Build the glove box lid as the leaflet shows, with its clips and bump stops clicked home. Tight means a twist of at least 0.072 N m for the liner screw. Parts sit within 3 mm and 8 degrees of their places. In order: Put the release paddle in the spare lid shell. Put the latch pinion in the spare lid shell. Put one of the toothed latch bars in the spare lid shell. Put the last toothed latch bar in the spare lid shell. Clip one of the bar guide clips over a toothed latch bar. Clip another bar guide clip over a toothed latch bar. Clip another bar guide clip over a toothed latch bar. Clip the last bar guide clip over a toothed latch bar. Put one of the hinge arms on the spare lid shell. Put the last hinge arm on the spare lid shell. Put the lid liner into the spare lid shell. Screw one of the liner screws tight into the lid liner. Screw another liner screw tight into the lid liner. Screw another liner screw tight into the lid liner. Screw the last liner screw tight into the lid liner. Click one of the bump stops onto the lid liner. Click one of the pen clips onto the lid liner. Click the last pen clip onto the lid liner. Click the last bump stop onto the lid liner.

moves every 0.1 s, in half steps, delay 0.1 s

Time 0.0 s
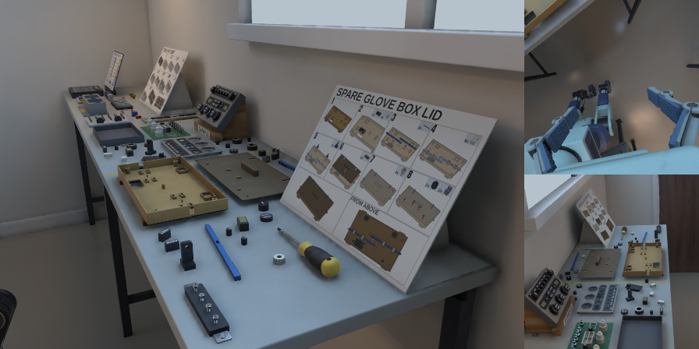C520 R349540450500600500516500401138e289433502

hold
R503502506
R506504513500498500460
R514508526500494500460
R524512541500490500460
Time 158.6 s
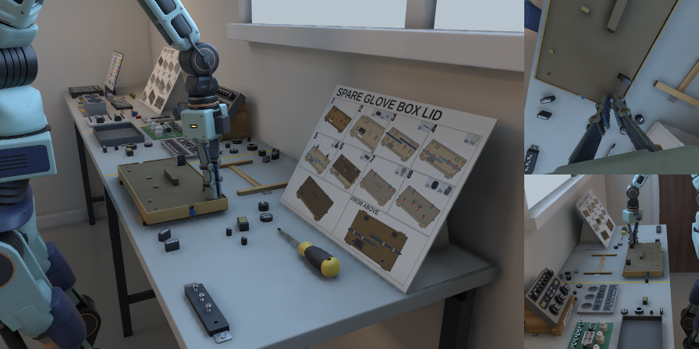C520 R471592486506600497540500592008e417453469

R501502496500508500500
R503502496502540498497
R503502496504576499500
R503502496507602497500
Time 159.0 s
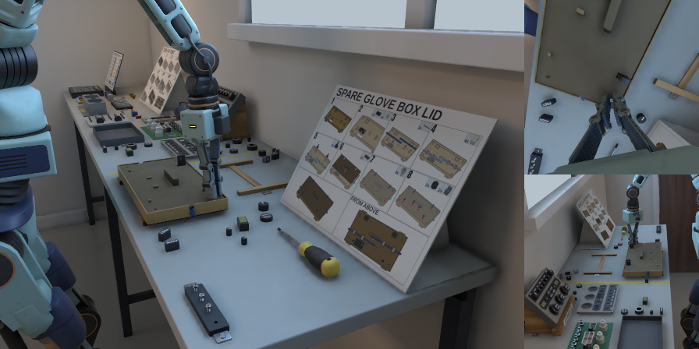C520 R471592486506600498557498582008e417452472

R501502496507616497500
R501502496507620497500
R501502496507620497500
R501502496507622497500
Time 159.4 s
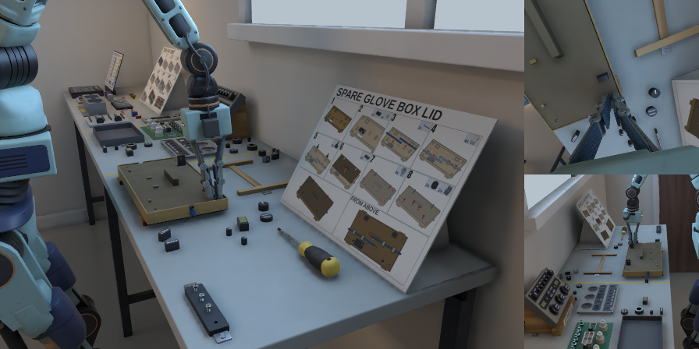C520 R472592486506600498599494513008e417450480

R499504496506622499500
R499504496506622499500
R499504496507620497500
R499504496507620497500
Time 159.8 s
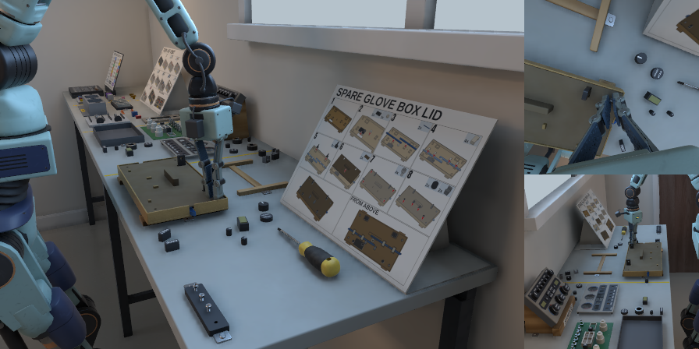C520 R472592486506600498572494431008e418450488

R499504496506622499500
R496504497506622499500
R496504497507622497500
R496504497507620497500
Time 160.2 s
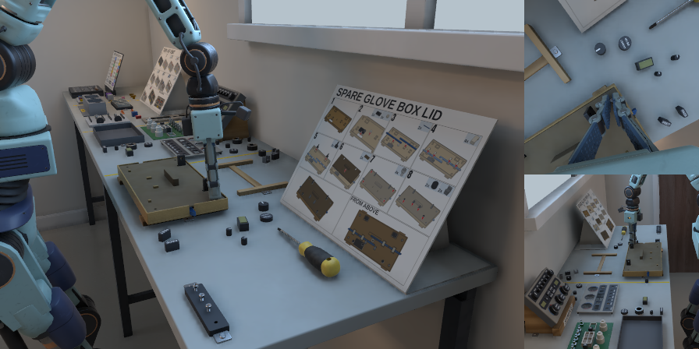C520 R472592485506600498492498400008e418450496

R496504497506620499500
R498504498508620499500
R498504500509620497500
R498504500507622497500
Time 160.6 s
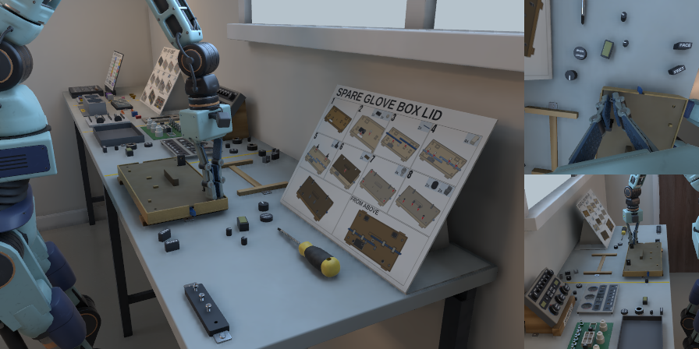C520 R472592485506600498418504443008e418451505

R498504500507620497500
R498504500509622497500
R498504500509620497500
R500504500507620497500
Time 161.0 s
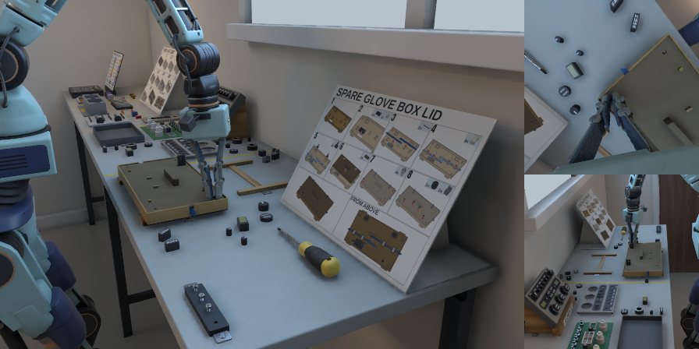C520 R472592485506600498404506527008e419454514

R500504500506618499500
R500504500507610497500
R500504498505594497505
R500504498502556498500e503516529
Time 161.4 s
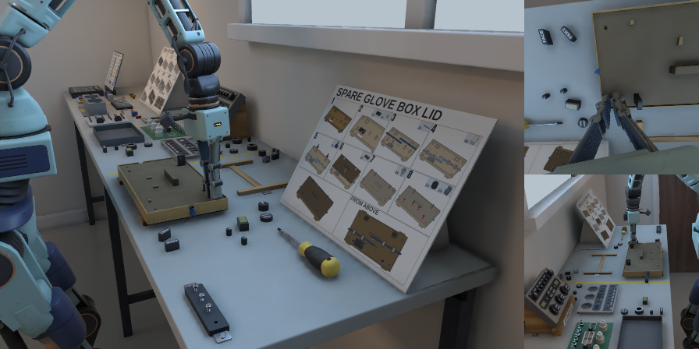C520 R471592485506600497455505589008e419458523

R500502498500514500500
R500502500498468500500
R502500500496430501500
R500500500493404503500
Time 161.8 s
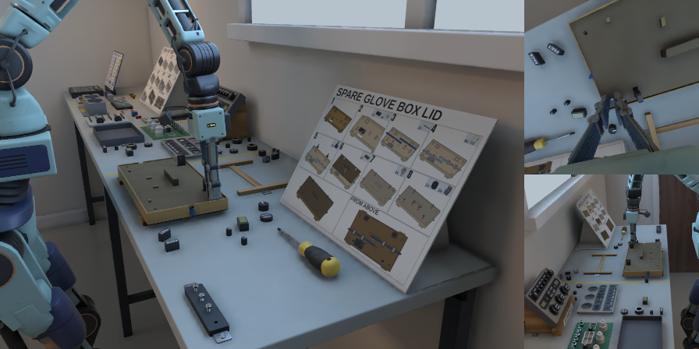C520 R471592485506600497452505588013e419457522

R502502498493388503500
R502500498494384501500
R504502501494384501500
R502502502493384503500
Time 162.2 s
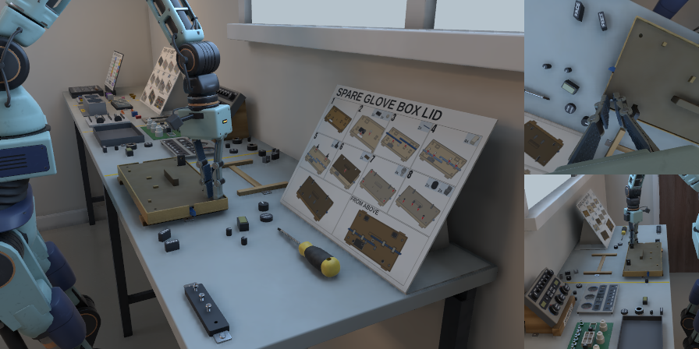C520 R471592485506600497403506523013e419453512

R501502504493384503500
R502502500494384501500
R500500498493384503500
R500500498493384503500
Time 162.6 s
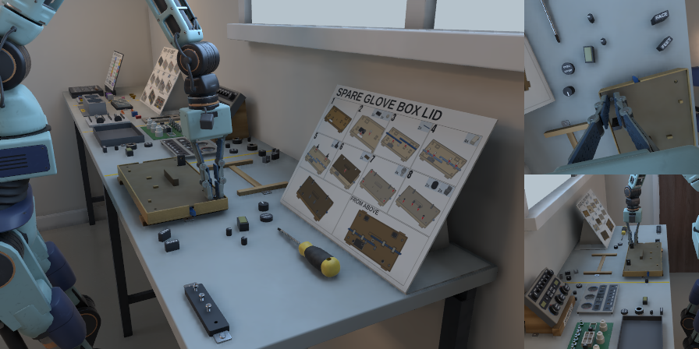C520 R471592485506600497421503439013e418451504

R502500500493384503500
R502500498493384503500
R505500497493384503500
R502502498494384501500
